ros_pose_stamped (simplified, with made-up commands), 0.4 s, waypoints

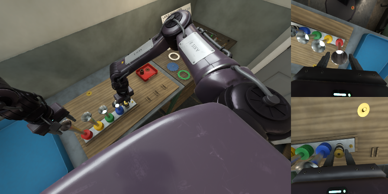R 461 -113 97, 0 3 -100, 11 -99 -3, 34. L 417 185 263, -1 0 -100, -37 93 0, 62. Camera 113 -36 751, 41 -28 -87, -55 -83 0
right_pose: {position: {x: 0.4610, y: -0.1133, z: 0.0970}, orientation: {x: -0.998, y: -0.057, z: 0.001, w: 0.013}}
right_gripper: {position: 0.0336}
left_pose: {position: {x: 0.4174, y: 0.1854, z: 0.2627}, orientation: {x: 0.187, y: -0.982, z: 0.000, w: 0.004}}
left_gripper: {position: 0.0617}

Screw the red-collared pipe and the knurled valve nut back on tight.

right_pose: {position: {x: 0.4613, y: -0.1136, z: 0.0970}, orientation: {x: -0.930, y: -0.368, z: -0.005, w: 0.007}}
right_gripper: {position: 0.0000}
left_pose: {position: {x: 0.4182, y: 0.1857, z: 0.2621}, orientation: {x: 0.435, y: -0.900, z: 0.001, w: 0.005}}
left_gripper: {position: 0.0217}
